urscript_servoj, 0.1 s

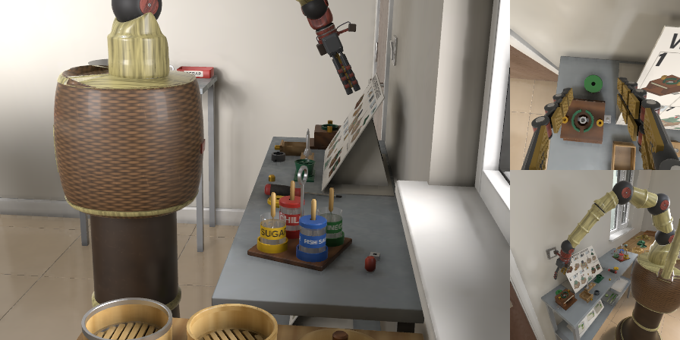R joints -44 30 35 73 141 -27 72, 619 456 213, 44 3 -90, 8 -100 1, 68. Torso joints 419. Camera 472 -1832 603, -7 96 -29, 100 7 1
servoj([-0.7634, 0.5155, 0.6117, 1.2747, 2.4627, -0.4675, 1.2540])
rq_move(124)
set_torso([0.419])

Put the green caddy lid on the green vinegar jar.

servoj([-0.7600, 0.6050, 0.6479, 1.2000, 2.3836, -0.4117, 1.3297])
